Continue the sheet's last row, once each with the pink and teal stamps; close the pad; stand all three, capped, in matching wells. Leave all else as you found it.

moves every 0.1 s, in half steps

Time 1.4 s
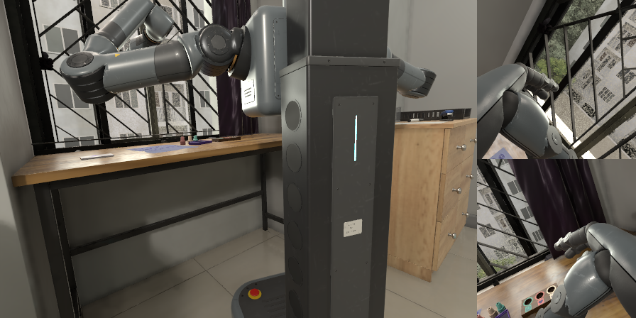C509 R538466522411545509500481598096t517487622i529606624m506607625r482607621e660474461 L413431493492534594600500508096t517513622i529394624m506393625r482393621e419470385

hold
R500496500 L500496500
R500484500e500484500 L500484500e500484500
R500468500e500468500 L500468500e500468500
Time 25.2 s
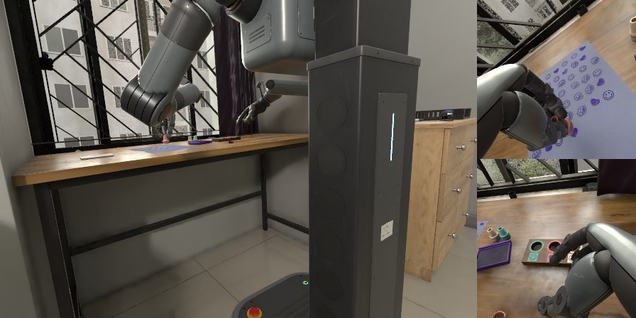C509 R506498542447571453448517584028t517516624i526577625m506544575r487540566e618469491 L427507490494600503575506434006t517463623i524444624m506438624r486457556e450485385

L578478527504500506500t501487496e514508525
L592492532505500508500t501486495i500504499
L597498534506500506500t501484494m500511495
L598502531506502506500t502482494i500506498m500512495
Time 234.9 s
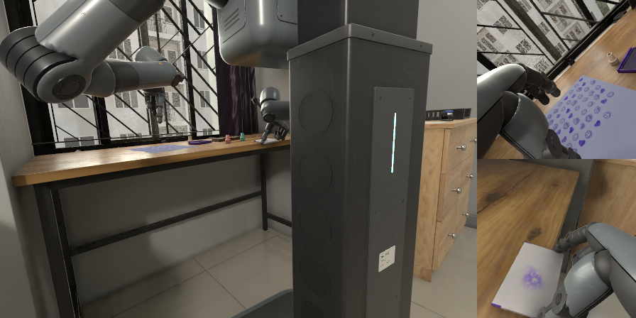C509 R535520500469586540583503556062t516492623i528599625m506543571r487540563e612487435 L426489469488595529537531412080t517502623i528405625m506405624r487459567e426473347

Rm500500497r500500497
hold
R500496500t502514503m500500497r500500497
R500490500
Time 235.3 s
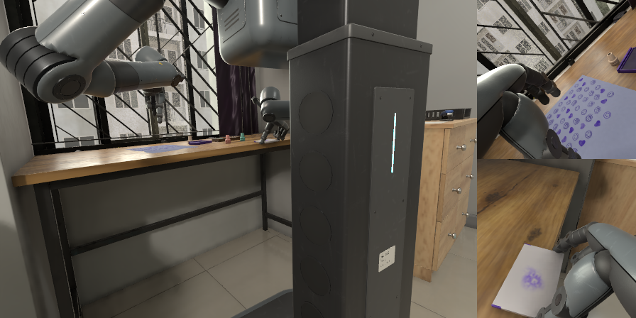C509 R535520500469586540583503556062t516492623i528599625m506544568r487540560e612487435 L426489469488595529537531412080t517502623i528405625m506405624r487459567e426473347

R500482500
R500472500m500500497r500501498e501498512
R496458504e495498518
R493440509e485500521
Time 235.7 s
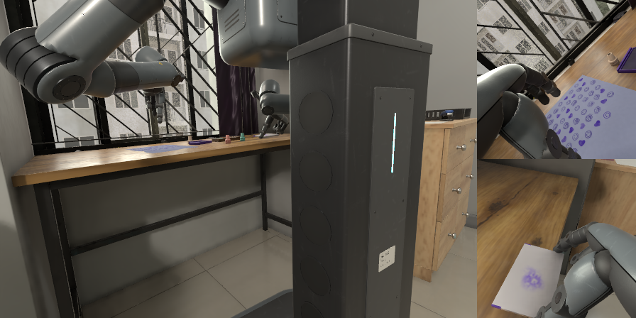C509 R535512501469586540583503556062t516492623i528599625m506544565r487541557e612487437 L426489469488595529537531412080t517502623i528405625m506405624r487459567e426474347

R479446511500498500500m500501499r500501499e474504526
R461472513500494500500e464508529
R443494518500492500500e452510533
R425500521500490500500e440508538
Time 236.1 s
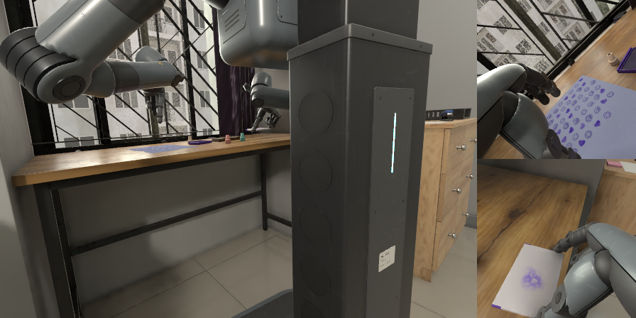C509 R525507504468586539580503560063t516492623i528599625m506544564r487542557e604489443 L426489469488595529537531412080t517502623i528405625m506405624r487459567e426474348

R413500524500488500500e433506541
R409498524500486500500e430502539
R409498524500486500500e430498537
R409498524500486500500e430494535 L500500498
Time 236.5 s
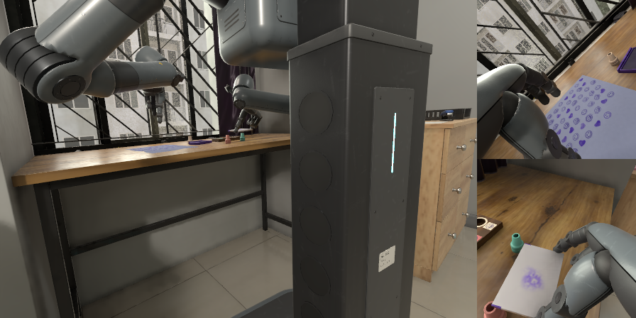C509 R505506509465587535574502568063t516492623i528599625m506545564r487542557e588489452 L426489469488595529537531412080t517502623i528405625m506405624r487459567e426473347

R409498524500486502500e432490531
R409498524500486502500e432486529
R410500526500486502500e432484527
R410500526500488500500e430480525
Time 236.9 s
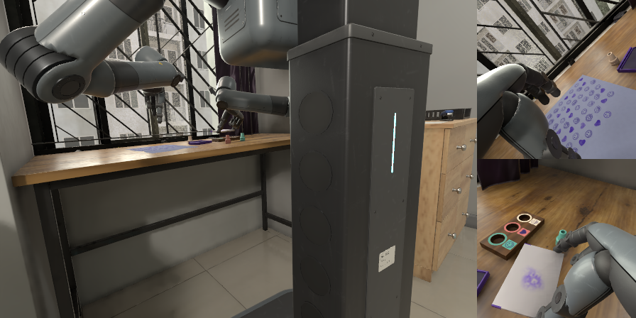C509 R484506515461587531567503575063t516492623i528599625m506545564r487542557e573486458 L426489469488595529537531412080t517502623i528405625m506405624r487459567e426473347

R414508528500490500500e433478521
R422520529500492502500
R438528528500494502500
R457530523
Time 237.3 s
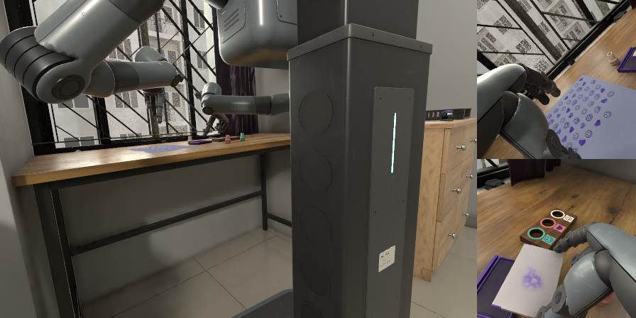C509 R468511521460587529562503578063t516492623i528599625m506545564r487542557e559482462 L426489469488595529537531412080t517502623i528405625m506405624r487459567e426473347

R477522516
hold
R500502502t503513503r500501500
hold
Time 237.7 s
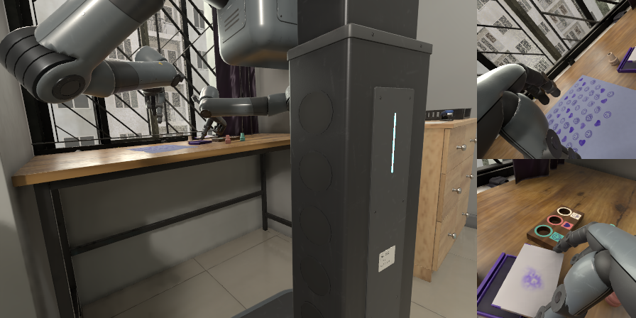C509 R466513522460587529562503578063t517492623i528599625m506545564r486543557e556481462 L426489469488595529537531412080t517502623i528405625m506405624r487459567e426473347

hold
hold
R484504507490500499500
R469506514482498499500
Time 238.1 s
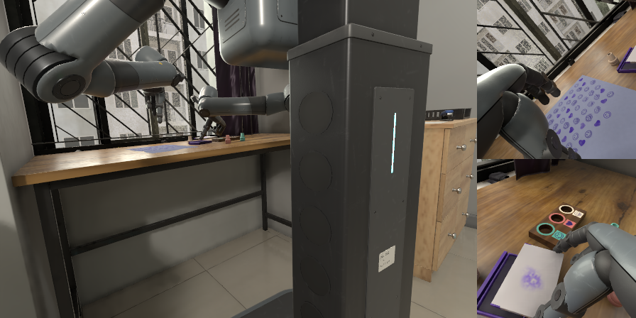C509 R464513523460588525562506578063t518492623i528598625m506545564r486543557e554480462 L426489469488595529537531412080t517502623i528405625m506405624r487459567e426473347

R469508516486498505500
R479510515493500511500
R491508511497500510500
R498508502500500504500t500513502
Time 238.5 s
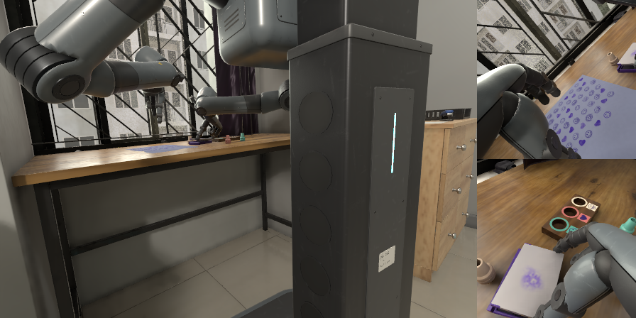C509 R460516526455587520561514578063t518492623i528598625m506545564r486543557e550478462 L426489469488595529537531412080t517502623i528405625m506405624r487459567e426473347

R500508500
hold
R498502498
R496502498
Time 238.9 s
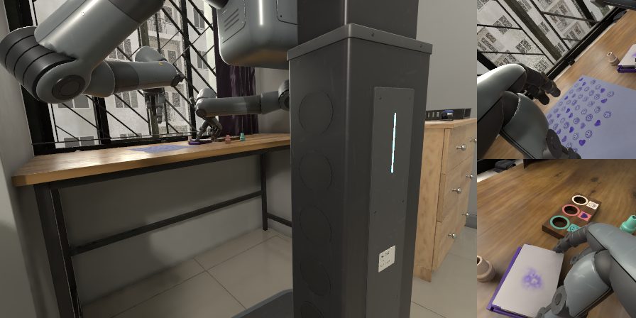C509 R460517525455587520561513578063t516492623i528598625m506545564r486543557e550478462 L426489469488595529537531412080t517502623i528405625m506405624r487459567e426473347

R494500498
R492498497
R492500497501500492500
R494504498503500486500
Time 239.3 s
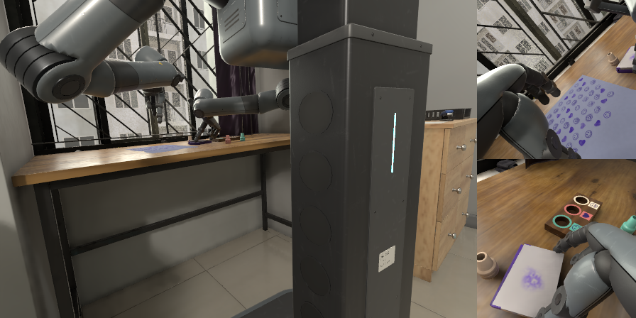C509 R458517525459589521562510578063t516492623i528598625m506545564r486543557e547477462 L426489469488595529537531412080t517502623i528405625m506405624r487459567e426473347

R496504498505500482500
R498504498505498484500
R500502500503498490500
hold
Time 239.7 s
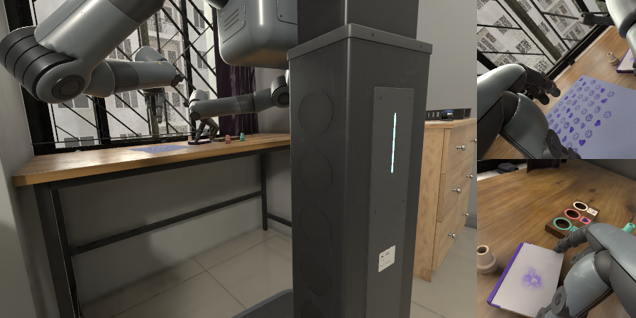C509 R458518525467591523562502579063t516492623i528598625m506545564r486543557e543475462 L426489469488595529537531412080t517502623i528405625m506405624r487459567e426473347

R500500500
hold
Rt502510502i499489502
Rt501503501i500496501
Rt500499500i500501500
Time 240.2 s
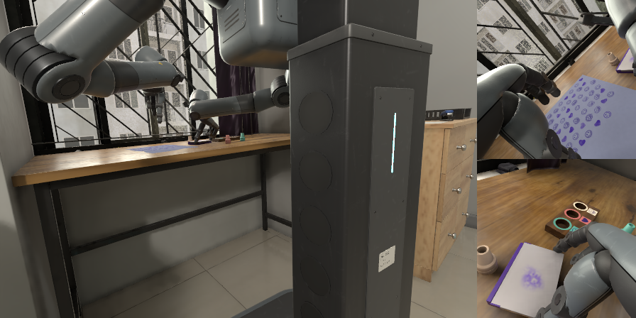C509 R458518525467592523562502579065t517490623i528599625m506545564r486543557e543475462 L426489469488595529537531412080t517502623i528405625m506405624r487459567e426473347

Ri500501500
Rt500499500i500502500
Rt500499500i500502500
Rt500496499i500505499m500500502r500499501
Rm500499506r500499505
Rt500498499m500499507
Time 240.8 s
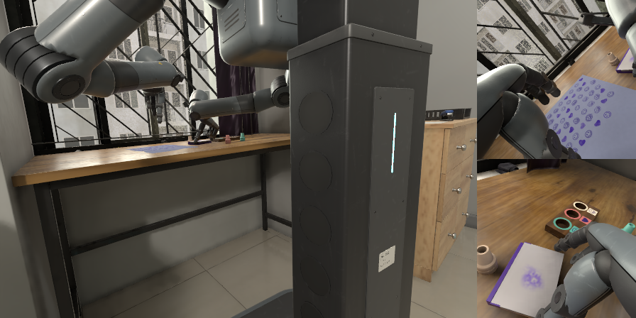C509 R458518525467592523562502579071t517487622i529605624m506544566r487542558e543475462 L426489469488595529537531412080t517502623i528405625m506405624r487459567e426473347

Rm500499507r500499505
Rm500500505r500499505
hold
R500498500m500501502r500499503
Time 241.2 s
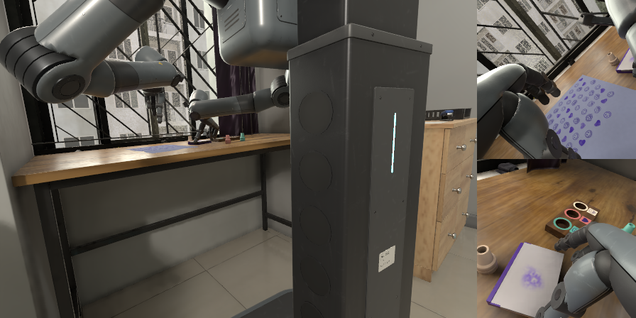C509 R458518525467592523562502579072t517486621i529606624m506543574r487541565e543475462 L426489469488595529537531412080t517502623i528405625m506405624r487459567e426473347

Rr500499502
hold
R500494500
R500490500
R500482500e503494510
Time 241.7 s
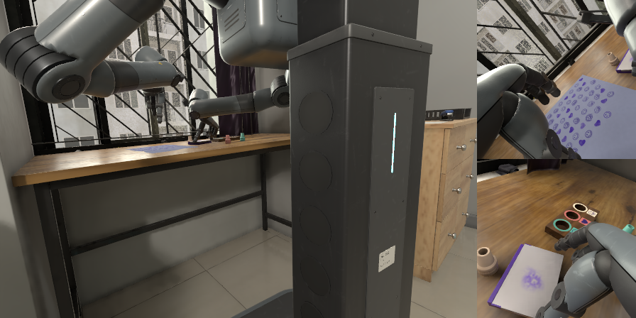C509 R458516525467592523562502579072t517486621i529606624m506544575r487540567e543474462 L426489469488595529537531412080t517502623i528405625m506405624r487459567e426473347

R502476500
R502484500
hold
R500500500
hold
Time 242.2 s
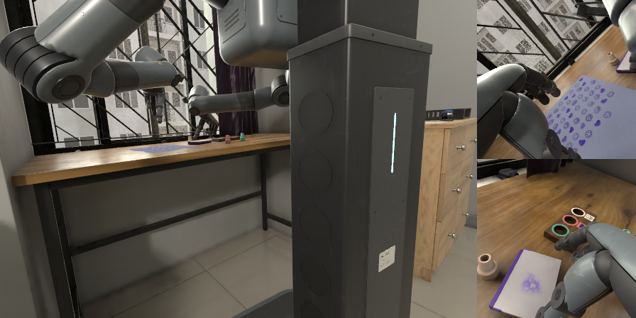C509 R458513525467591523562502579072t517486621i529606624m506544575r487540567e543474463 L426489469488595529537531412080t517502623i528405625m506405624r487459567e426473347

Rt500507502i500497501
R496498502500502500500t500512502i499492501
R490494505t500515502i499489501
R486494505i499489500
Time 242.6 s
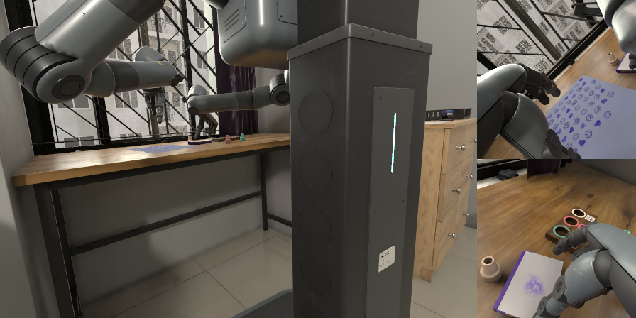C509 R457512526467592524562502578055t517498624i528596625m506544575r487540567e542473463 L426489469488595529537531412080t517502623i528405625m506405624r487459567e426473347

R484498505i499490500
R486500505500500502500i499495500
R490500505t500502498i500496500
R490498505t500508501i499485500m500500499r500500499
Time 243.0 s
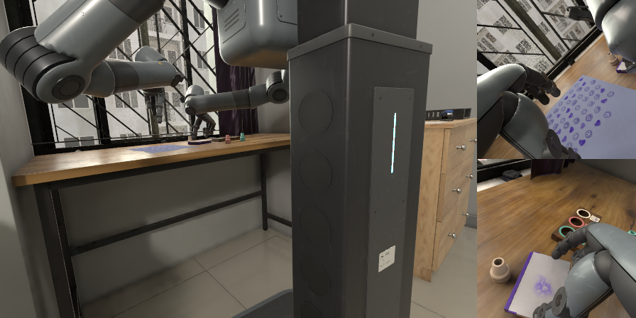C509 R454512527467591523562503578045t517504624i527588625m506544574r487540567e539471463 L426489469488595529537531412080t517502623i528405625m506405624r487459567e426473347

R492500505500502500500t500500499i500498500m500500501r500501500
R496504502t500506500i500494500m500499500
R498510500t500498499i501507500m500500501r500500501
R500512500
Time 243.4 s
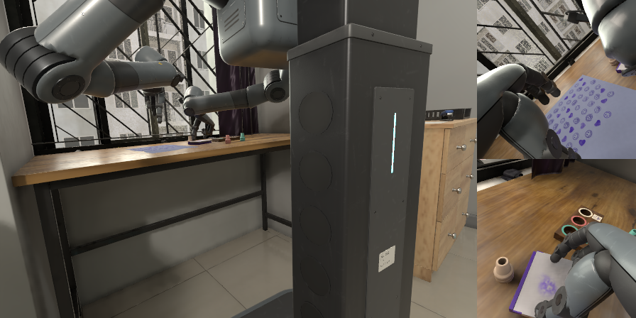C509 R453514527467591524563503578039t517508624i527584625m506544575r487541567e537470462 L426489469488595529537531412080t517502623i528405625m506405624r487459567e426473347

R502512500
R502512500t500498500
R500512498
R500512500
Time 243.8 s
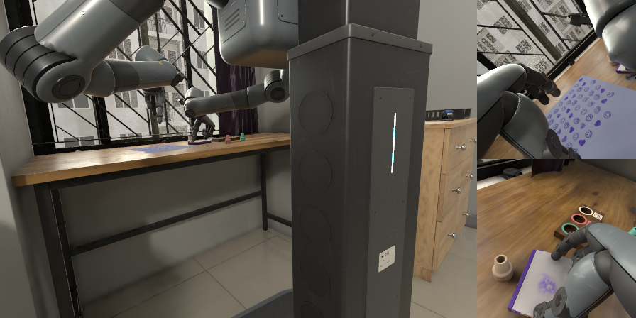C509 R453515527466591524563503578042t518507624i527587625m506544575r487540567e537470462 L426489469488595529537531413080t517502623i528405625m506405624r487459567e426473347

R500512500
Rt498498500
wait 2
R498508500
R498504500t497498500
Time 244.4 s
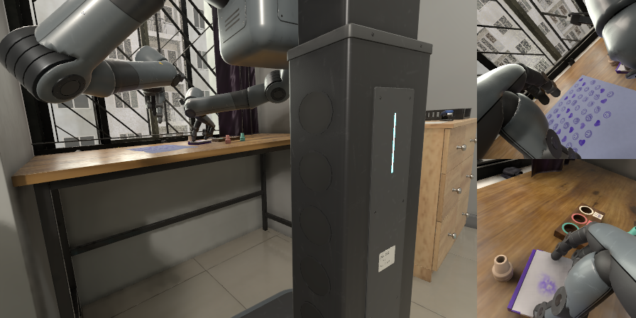C509 R453515527466591523563504578043t518506624i527587625m506544575r487540567e537470462 L427489469488595529537531412080t517502623i528405625m506405624r487459567e426473347

R498496500
R500488498t498498500
R500472498
R502460500t501500500
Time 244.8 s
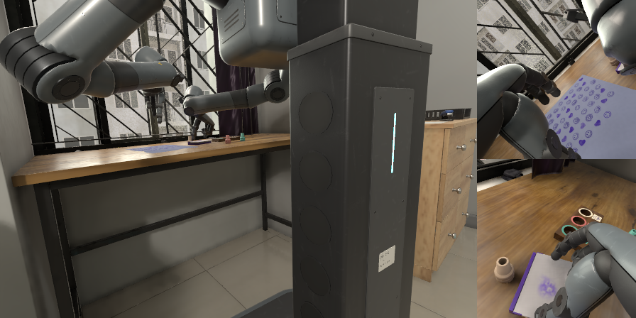C509 R453512527467591523563503578044t515504624i527587625m506544575r487540567e537470462 L426489469488595529537531412080t517502623i528405625m506405624r487459567e426473347

R502454502t501501500
R502454502
R500470502t501501500 L500500502
hold
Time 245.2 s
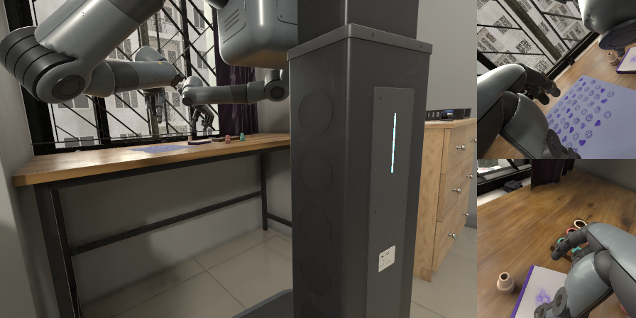C509 R453503527467591524563503578044t516505624i527587625m506544575r487540567e537468464 L426489469488595529537531412080t517502623i528405625m506405624r487459567e426473347

R500500500
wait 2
R500500498
hold
R500500498
R500500498 L500500498
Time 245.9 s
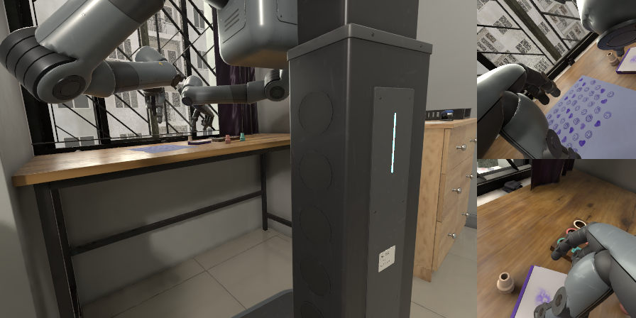C509 R453503527467591524563503578043t517506624i527587625m506544575r487540567e537468464 L426489469488595529537531412080t517502623i528405625m506405624r487459567e426473348

hold
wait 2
Rt500499500i500501500
Rt500496500i501506500m500501511
Rt500489500i501512500m500511532
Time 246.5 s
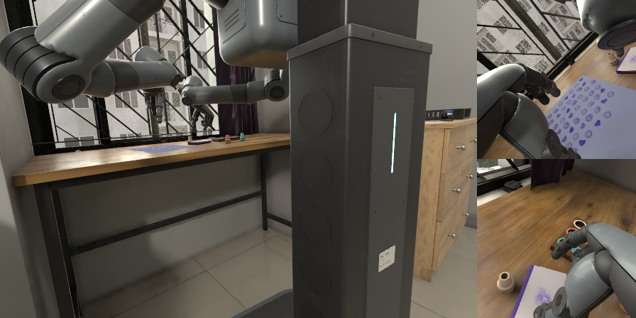C509 R453503527467591524563503578047t517503624i528591625m506544582r487540567e537468464 L426489469488595529537531412080t517502623i528405625m506405624r487459567e426473347

Rt500485499i501513500m500540546
Rt500486498i501513498m500559536
Rm500547517
Rm500528502
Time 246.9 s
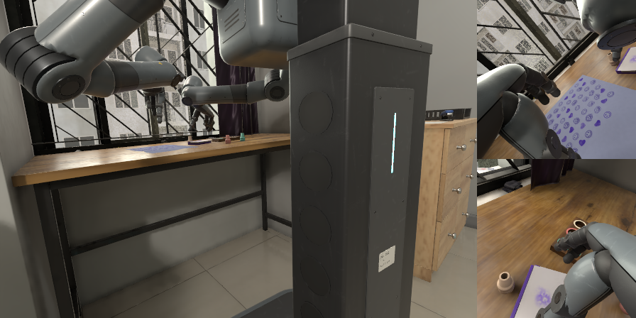C509 R453503527467591524563503578096t517488622i529605624m506599625r487540567e537468464 L426489469488595529537531412080t517502623i528405625m506405624r487459567e426473347

Rm500511500
Rm500506500
R498498500502492498500t500505501i499491501m500492500
R494492502506478494500t500510502i499485502m500489500e517498515
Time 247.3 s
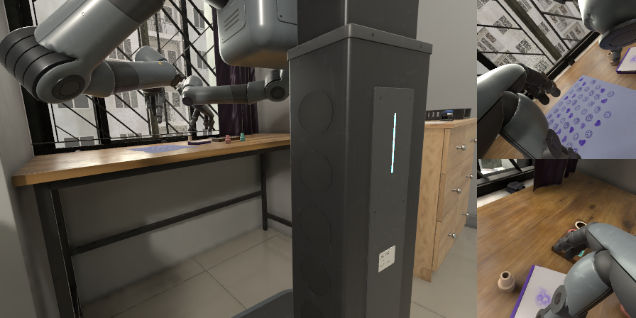C509 R452503527467592523559501580094t517490623i528600625m506602625r487540567e538468464 L426489469488595529537531412080t517502623i528405625m506405624r487459567e426473347

R492490507509470489500t500511502i499486501m500489500
R489494511509468487500t500513501i499489500m500489500
R485498511509466489500t500511500i499490500m500488500
R485498511509466489500t500509500i499490500m500488500
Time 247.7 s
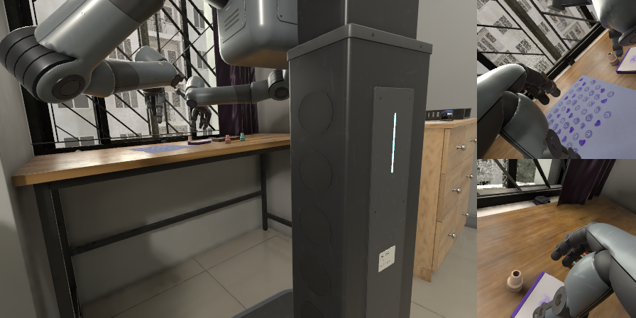C509 R450502529470593522537490592064t517505624i527585625m506587625r487540567e541467468 L426489469488595529537531412080t517502623i528405625m506405624r487459567e426473347

R485500513509468489500t500509500i499490500m500488500
R485498513509468489500t500510500i499489500m500488500
R485498513509468489500t500509500i500495500m500489500
R485498513509466489500t500509499i499494499m500494499
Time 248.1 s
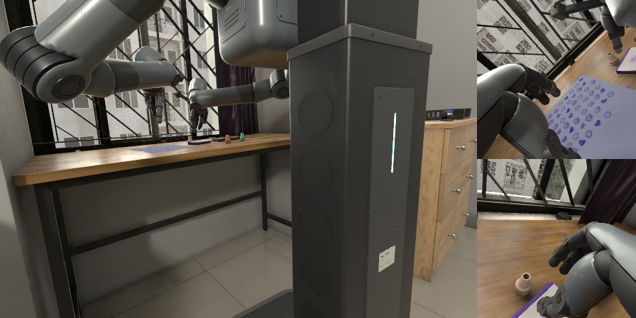C509 R446501532473594522512481597042t517516624i526574625m506573625r487540567e544466470 L426489469488595529537531412080t517502623i528405625m506405624r487459567e426473347

R485500511509466489500t500499499m500499499
R485500511509468489500t501511498i499490498m500493498r500500498e511486517
R485500511509468489500t500501500i500499500m500499500r500500499
R485500513509468489500t500504501
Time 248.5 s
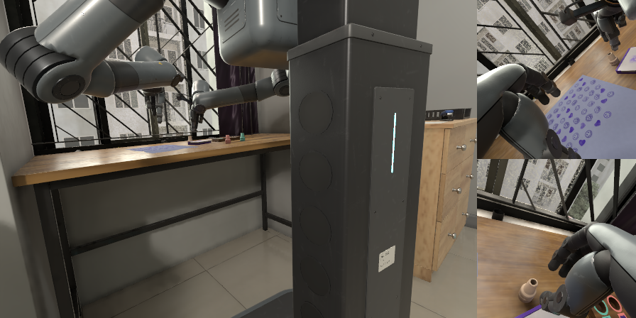C509 R443502534476594523486473595031t517521623i525568624m506569624r487540566e546463474 L426489469488595529537531412080t517502623i528405625m506405624r487459567e426473347

R485502511509468489500t500509499i500498500m500497500
R487502511509468489500t502524494i499489498m500489497r500500497
R489504509509466489500t500499500i500502500m500501500r500500501
R489504509509466489500m500505501
